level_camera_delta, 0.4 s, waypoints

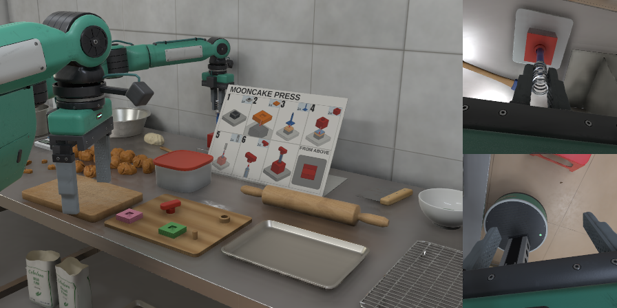R -203 274 705, 0 100 0, -13 0 -99, 110. L -47 407 1848, 0 100 0, 80 0 -60, 18. Base. Camera 575, 0 30 95, 100 0 0

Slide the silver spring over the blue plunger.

R500500500500500500500 L500540500500501500494 B500500500
